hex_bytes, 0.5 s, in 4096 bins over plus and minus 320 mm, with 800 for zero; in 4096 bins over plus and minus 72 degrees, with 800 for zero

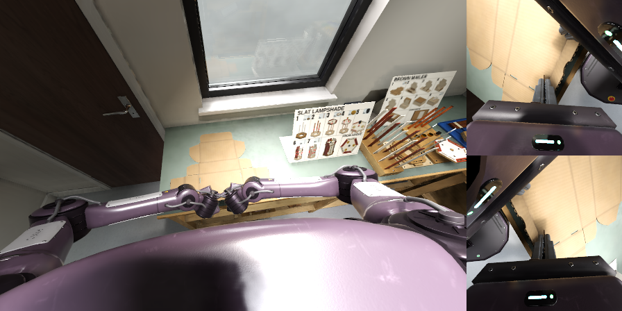R -1 726 232, -6 91 41, 15 -40 90, 2. L -102 727 219, -6 91 41, 39 40 -83, 2. Base. Head -8 58. Camera 789, 0 85 53, 100 0 0

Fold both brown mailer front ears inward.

76194D8027FC80ADDFA2F75D6B57FE8077FB229A2F800800800800800
